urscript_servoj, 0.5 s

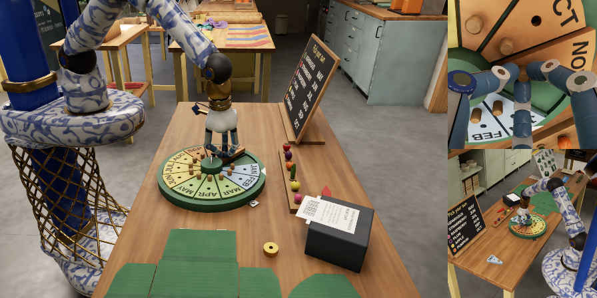R joints 15 43 4 89 5 48 -56, 578 -90 51, 3 10 -99, 76 64 9, 7, tips 0 -12 146, 12 6 146, -8 5 146. Torso joints 504. Base. Camera 824 -860 527, -26 83 -50, 95 30 0
servoj([0.2652, 0.7450, 0.0622, 1.5447, 0.0881, 0.8433, -0.9851])
rq_move(242)
set_thumb([0.000, -0.012, 0.146])
set_index([0.012, 0.006, 0.146])
set_middle([-0.008, 0.005, 0.146])
set_torso([0.504])
set_base([0.000, 0.000, 0.0000])

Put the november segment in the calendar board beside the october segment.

servoj([0.2438, 0.7489, 0.0409, 1.5484, 0.0643, 0.8327, -0.9638])
rq_move(255)
set_thumb([0.000, -0.003, 0.141])
set_index([-0.001, -0.004, 0.138])
set_middle([0.002, 0.001, 0.140])
set_base([0.000, 0.000, 0.0001])
